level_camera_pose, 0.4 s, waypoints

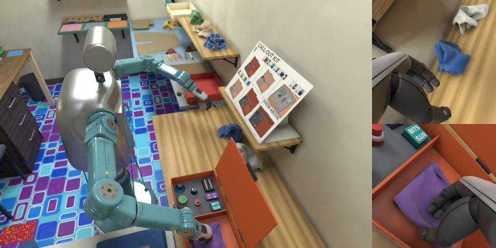R 42 979 389, -25 97 -6, 94 26 21, 27, tips 15 26 124, 21 68 125, 4 68 125. L 105 885 1147, 17 99 4, -91 14 38, 40, tips 15 -20 124, 21 -75 125, 4 -75 125. Base. Camera 1012, 0 66 75, 100 0 0
R511745347475597494594526521027t500500500i500500500m500500500 L526721537517599504409514538040t500500500i500500500m500500500 B500500500

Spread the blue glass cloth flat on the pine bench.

R513734348481598495595520522036t500496500i500504500m500505500
